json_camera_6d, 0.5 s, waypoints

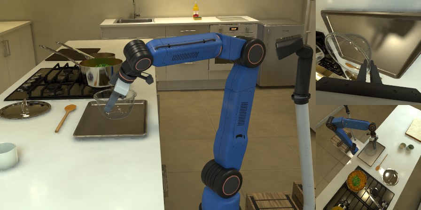R -194 9 1404, -46 66 59, -9 63 -77, 11. Camera 546, -2 -94 -34
{"arm": {"position": [-0.194, 0.009, 1.404], "rotation": [0.882, 0.407, 0.236, -0.086, 0.632, -0.770], "gripper": 0.011}}

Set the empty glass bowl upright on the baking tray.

{"arm": {"position": [-0.193, 0.015, 1.406], "rotation": [0.884, 0.401, 0.240, -0.084, 0.642, -0.762], "gripper": 0.001}}
